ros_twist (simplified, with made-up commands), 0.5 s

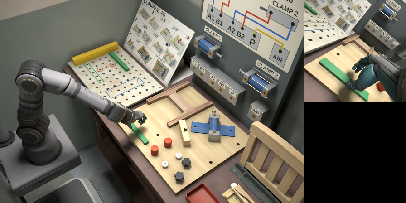R 435 -132 73, 0 17 -98, 100 0 0, 35, tips 12 16 105, 18 64 106, 4 63 105. Base. Camera 10 -872 1078, 40 58 -71, 82 -57 0

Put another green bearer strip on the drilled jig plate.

twist: {linear: {x: 0.001, y: 0.004, z: -0.003}, angular: {x: 0.00, y: 0.00, z: 0.00}}
gripper: {position: 0.035}
thumb: {thumb_x: 0.000, thumb_y: 0.000, thumb_z: 0.000}
index: {index_x: 0.000, index_y: 0.000, index_z: 0.000}
middle: {middle_x: 0.000, middle_y: 0.000, middle_z: 0.000}
cmd_vel: {linear: {x: 0.000, y: 0.000}, angular: {z: 0.000}}
